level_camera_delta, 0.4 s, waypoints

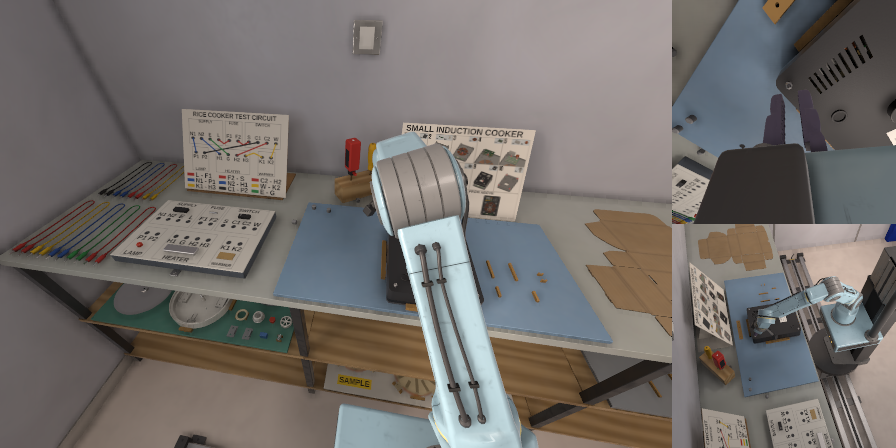R 174 488 612, 19 95 24, 78 0 -63, 15. Base. Camera 599, 0 67 74, 100 0 0

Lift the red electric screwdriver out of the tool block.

R500500500500500500500 B500541500
